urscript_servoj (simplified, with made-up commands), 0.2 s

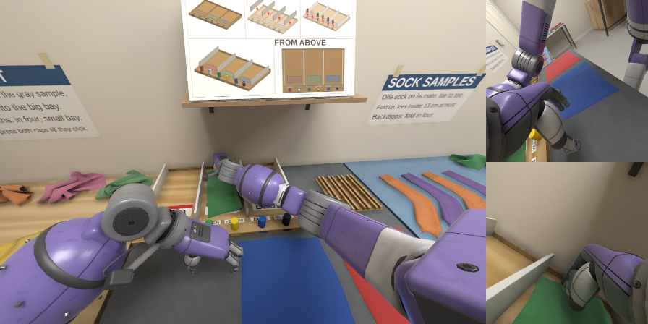R joints 75 26 -49 68 -4 -42 68, 745 -205 32, 48 2 -88, 85 -24 47, 0, tips 21 44 80, 17 49 125, 6 43 74, -10 40 66. L joints 79 23 -60 116 81 -83 -32, 340 -57 92, 0 0 -100, 38 93 0, 66, tips 15 -6 124, 23 -87 125, 6 -87 126, -10 -40 66. Torso joints 399. Base. Head -28 36. Camera 174 -41 494, 71 -38 -59, -47 -88 0
right: servoj([1.3083, 0.4620, -0.8579, 1.1863, -0.0626, -0.7331, 1.1930])
right: rq_move(255)
right: set_thumb([0.021, 0.044, 0.080])
right: set_index([0.017, 0.049, 0.125])
right: set_middle([0.006, 0.043, 0.074])
right: set_ring([-0.010, 0.040, 0.066])
left: servoj([1.3758, 0.3988, -1.0476, 2.0296, 1.4069, -1.4480, -0.5559])
left: rq_move(79)
left: set_thumb([0.015, -0.006, 0.124])
left: set_index([0.023, -0.087, 0.125])
left: set_middle([0.006, -0.087, 0.126])
left: set_ring([-0.010, -0.040, 0.066])
set_torso([0.399])
set_base([0.000, 0.000, 0.0000])
set_head([-0.4875, 0.6297])

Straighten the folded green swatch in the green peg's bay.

right: servoj([1.3140, 0.4421, -0.8589, 1.1694, -0.0732, -0.7347, 1.1948])
right: set_thumb([0.021, 0.044, 0.081])
right: set_index([0.016, 0.049, 0.125])
right: set_middle([0.007, 0.043, 0.074])
right: set_ring([-0.010, 0.040, 0.067])
left: rq_move(80)
